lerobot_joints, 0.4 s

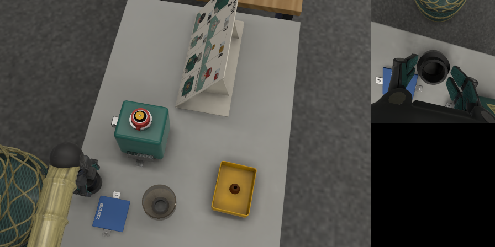R joints 102 40 78 126 95 80 -81, 568 -57 53, 0 2 -100, 25 97 2, 77. Torso joints 467. Camera 868 -387 1275, 1 39 -92, 100 -3 0
{"j1.pos": 102.4, "j2.pos": 40.0, "j3.pos": 77.5, "j4.pos": 125.7, "j5.pos": 95.0, "j6.pos": 80.0, "j7.pos": -81.5, "grip.pos": 69, "t1.pos": 467.0}

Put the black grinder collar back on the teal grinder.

{"j1.pos": 102.4, "j2.pos": 40.1, "j3.pos": 77.5, "j4.pos": 125.7, "j5.pos": 94.9, "j6.pos": 80.0, "j7.pos": -81.5, "grip.pos": 43, "t1.pos": 467.0}
